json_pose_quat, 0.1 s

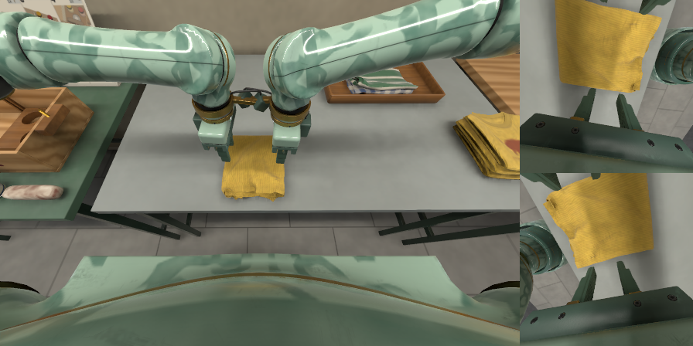R 406 -52 915, 1 -1 -100, 100 -10 2, 38. L 411 80 914, 0 0 -100, -100 9 0, 38. Base. Head 0 63. Camera 165 0 1269, 45 0 -89, 0 -100 0
{"right": {"position": [0.406, -0.052, 0.915], "rotation": [0.008, 0.740, 0.672, 0.003], "gripper": 0.038}, "left": {"position": [0.411, 0.080, 0.914], "rotation": [0.001, 0.673, -0.740, 0.000], "gripper": 0.038}, "base": [0.000, 0.000, 0.000], "head": [0.000, 1.099]}

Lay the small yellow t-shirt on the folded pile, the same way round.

{"right": {"position": [0.440, -0.055, 0.916], "rotation": [-0.001, 0.743, 0.669, -0.007]}, "left": {"position": [0.445, 0.077, 0.915], "rotation": [0.010, 0.673, -0.739, -0.008]}}
